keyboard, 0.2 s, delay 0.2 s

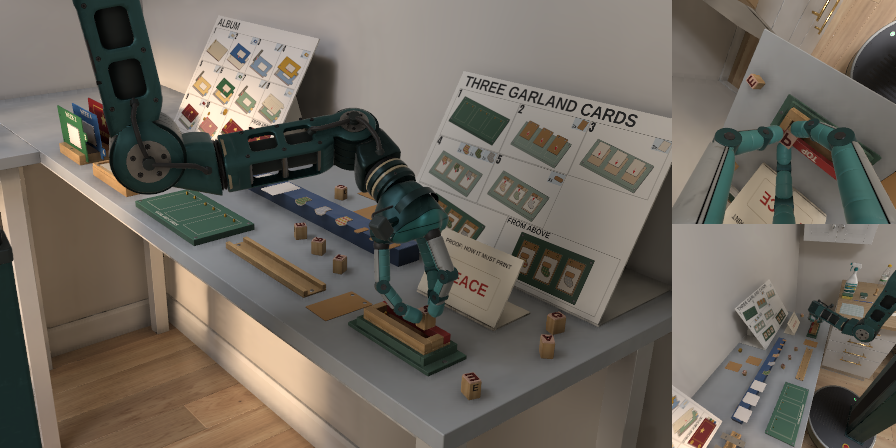R 119 488 906, 24 92 -32, -56 40 73, 14, tips 0 -10 148, 16 9 151, -16 9 151. Base. Camera 1406, 0 38 92, 100 0 0

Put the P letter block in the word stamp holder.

> f4 s1 x14
